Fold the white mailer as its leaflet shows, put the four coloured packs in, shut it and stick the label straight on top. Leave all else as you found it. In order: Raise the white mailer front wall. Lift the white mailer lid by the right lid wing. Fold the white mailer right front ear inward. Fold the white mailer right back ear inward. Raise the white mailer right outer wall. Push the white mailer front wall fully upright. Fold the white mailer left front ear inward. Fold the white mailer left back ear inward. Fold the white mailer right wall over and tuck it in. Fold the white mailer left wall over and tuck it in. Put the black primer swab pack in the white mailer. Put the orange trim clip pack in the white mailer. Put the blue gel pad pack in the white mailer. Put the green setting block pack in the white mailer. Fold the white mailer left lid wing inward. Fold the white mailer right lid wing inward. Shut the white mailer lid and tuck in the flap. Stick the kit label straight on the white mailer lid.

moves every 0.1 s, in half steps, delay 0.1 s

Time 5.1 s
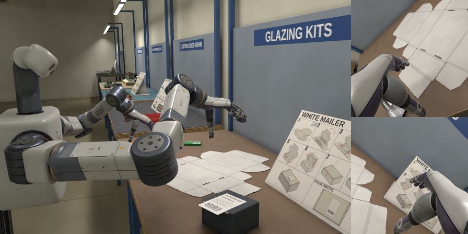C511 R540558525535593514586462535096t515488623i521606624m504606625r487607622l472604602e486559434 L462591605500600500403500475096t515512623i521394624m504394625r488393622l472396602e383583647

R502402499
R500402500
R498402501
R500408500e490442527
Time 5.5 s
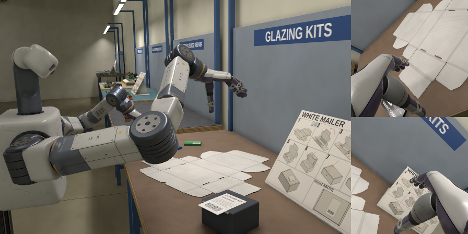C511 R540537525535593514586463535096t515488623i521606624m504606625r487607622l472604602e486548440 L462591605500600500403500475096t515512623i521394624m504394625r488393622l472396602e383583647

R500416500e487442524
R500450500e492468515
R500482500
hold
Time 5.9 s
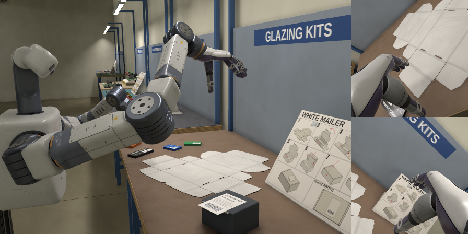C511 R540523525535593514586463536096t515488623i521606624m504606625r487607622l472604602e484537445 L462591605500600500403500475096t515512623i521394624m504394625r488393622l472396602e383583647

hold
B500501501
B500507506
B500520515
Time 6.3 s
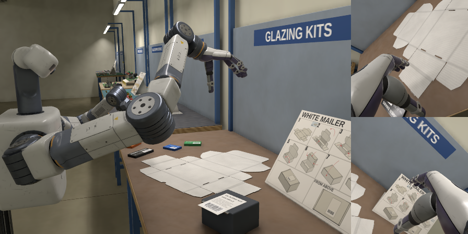C511 R540523526535593514586462536096t515488623i521606624m504606625r487607622l472604602e484537445 L462591606500600500403500475096t515512623i521394624m504394625r488393622l472396602e383583647

B501534526
B502546536
B503554543
B505560547
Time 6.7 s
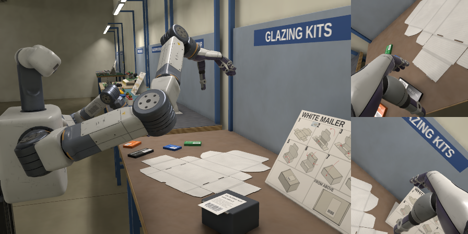C511 R534523555533593517582462543096t515488623i521606624m504606625r487607622l472604602e485537466 L449591629500600500406500466096t515512623i521394624m504394625r488393622l472396602e370583660

R498500501500500500500 B507559546
B509557545
B509550540
B509541534
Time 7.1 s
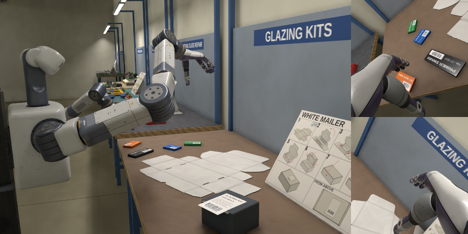C511 R521523604531593521575463554096t515488623i521606624m504606625r487607622l472604602e485537508 L427591664500600500411500454096t515512623i521394624m504394625r488393622l472396602e344583684

B508529524
B504515513
hold
hold
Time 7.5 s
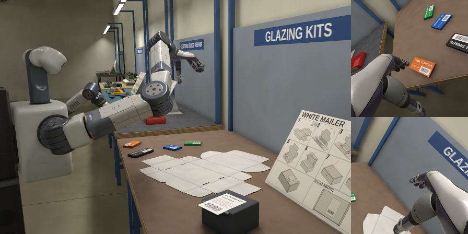C511 R515524625529593523572463559096t515488623i521606624m504606625r487607622l472604602e484537531 L417591679500600499414500448096t515512623i521394624m504394625r488393622l472396602e329583695

hold
hold
hold
hold
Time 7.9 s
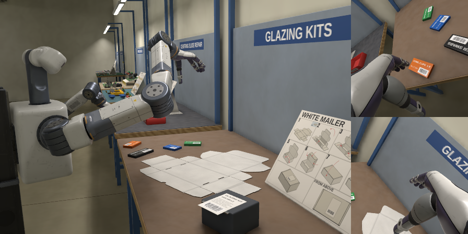C511 R515523623529593524572462558096t515488623i521606624m504606625r487607622l472604602e484537530 L418591678500600500414500449096t515512623i521394624m504394625r488393622l472396602e330583695

hold
hold
hold
hold
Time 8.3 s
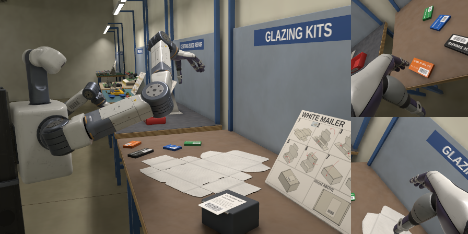C511 R515523623529593524572462558096t515488623i521606624m504606625r487607622l472604602e484537530 L418591678500600500414500449096t515512623i521394624m504394625r488393622l472396602e330583695

R523532474502496499500 L518504463500514496500
R548562442505492496500 L537508425501526493500
R564580425506492495500 L550512405501532493500
R564578425505492497500 L550510405500534491500
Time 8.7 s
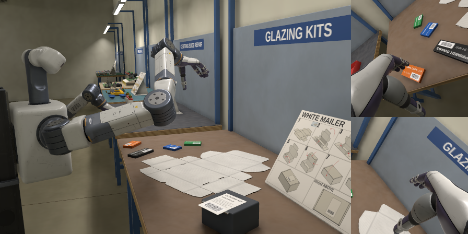C511 R521532616530592526569460560096t515488623i521606624m504606625r487607622l472604602e487544523 L422592668503600500409503459096t515512623i521394624m504394625r488393622l472396602e335586695

R556576431505492496500 L545512408499536489500
R552572436505492496500e497560409 L542512411500534491500
R555576434505490496500e490552414 L546512410500534491500
R560578430505490496500 L548510409500534491500
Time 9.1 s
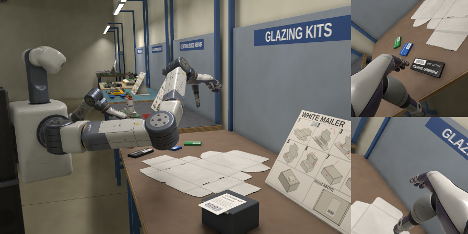C511 R533547601532589532564455563096t515488623i521606624m504606625r487607622l472604602e488558504 L432594648510600499402509484096t515512623i521394624m504394625r488393622l472396602e351593693

R560580430506492495500 L547512407499534489500
R559574432507492497500 L546510410499534489500
R555574434505492496500 L543510413500534491500
R558576431505492496500 L546512410500534491500
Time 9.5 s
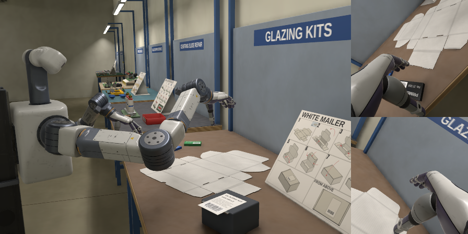C511 R546564587532587537558451565096t515488623i521606624m504606625r487607622l472604602e484569488 L443597629516599496402516509096t515512623i521394624m504394625r488393622l472396602e367599688

R558576431505492496500 L548512409499534489500
R560576430506492495500 L548512409499534489500
R558576431506492495500 L546512410500534491500
R557576433505492496500 L543510418500530491500
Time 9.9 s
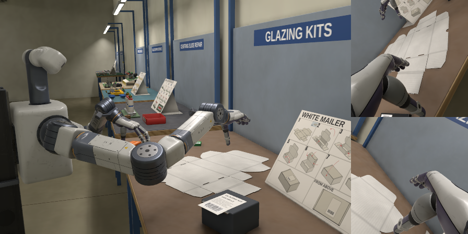C511 R558580572533584543552446566096t515488623i521606624m504606625r487607622l472604602e479576478 L453599609521597492408523533096t515512623i521394624m504394625r488393622l472396602e381604680

R557576433505490496500 L526506448499518494500
R552572438505492496500
R533544462503496496500
R510514489501498497500 L499500503
